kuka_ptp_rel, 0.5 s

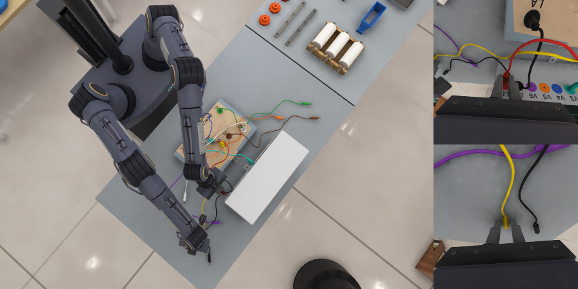R joints 4 71 -25 43 -15 53 63, 687 -395 878, 14 -31 -94, 91 41 1, 22. L joints -36 72 2 54 -47 50 61, 629 -149 970, 48 1 -88, 0 100 1, 11. Torso joints 576. Base. Camera 617 -150 2131, -10 11 -99, 78 63 -1

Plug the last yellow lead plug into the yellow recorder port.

R: PTP_REL {A1 0.19, A2 0.51, A3 0.06, A4 -0.52, A5 0.06, A6 0.10, A7 -0.03}
R: GRIP(0.0)
L: PTP_REL {A1 1.46, A2 3.14, A3 0.97, A4 -6.90, A5 1.08, A6 2.29, A7 -4.11}
L: GRIP(0.0)
